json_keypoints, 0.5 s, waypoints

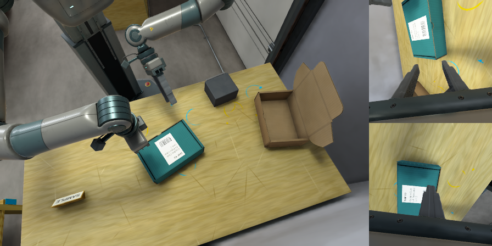R 596 -210 184, -6 5 -100, -98 21 7, 0. L 534 -14 161, 69 -14 -71, -69 15 -71, 60. Base. Camera 883 -245 836, -32 26 -91, 72 70 -5
{"right": {"points": [603.0, -215.9, 303.2, 605.8, -211.8, 182.9, 586.3, -207.6, 184.3]}, "left": {"points": [450.3, 3.2, 246.2, 506.1, -8.2, 133.3, 561.0, -20.1, 189.6]}, "base": [0.0, 0.0, 0.000]}

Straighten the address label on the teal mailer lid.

{"right": {"points": [571.4, -245.1, 318.5, 600.1, -246.6, 196.4, 528.6, -231.4, 201.4]}, "left": {"points": [449.9, 3.1, 246.1, 505.8, -8.4, 133.3, 560.6, -20.2, 189.7]}}
